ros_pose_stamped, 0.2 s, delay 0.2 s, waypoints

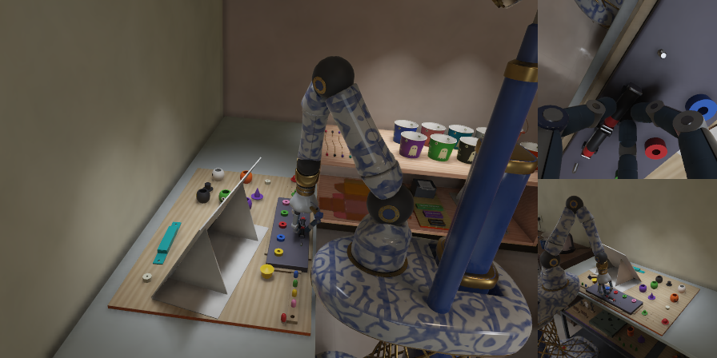R 266 -217 57, 0 -5 -100, 100 5 0, 15, tips 0 -21 146, 9 7 145, -11 7 145. Base. Camera 291 823 787, 8 -88 -47, -99 -12 6
pose: {position: {x: 0.2664, y: -0.2166, z: 0.0570}, orientation: {x: 0.690, y: 0.724, z: -0.019, w: 0.018}}
gripper: {position: 0.0146}
thumb: {thumb_x: 0.0000, thumb_y: -0.0209, thumb_z: 0.1456}
index: {index_x: 0.0092, index_y: 0.0075, index_z: 0.1450}
middle: {middle_x: -0.0111, middle_y: 0.0070, middle_z: 0.1449}
base: {forward: 0.0000, left: 0.0000, turn_left: 0.000}

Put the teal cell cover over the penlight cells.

pose: {position: {x: 0.2665, y: -0.2167, z: 0.0586}, orientation: {x: 0.690, y: 0.724, z: -0.020, w: 0.018}}
gripper: {position: 0.0210}
thumb: {thumb_x: 0.0000, thumb_y: -0.0200, thumb_z: 0.1459}
index: {index_x: 0.0163, index_y: 0.0097, index_z: 0.1466}
middle: {middle_x: -0.0159, middle_y: 0.0092, middle_z: 0.1465}
base: {forward: 0.0004, left: 0.0006, turn_left: 0.000}
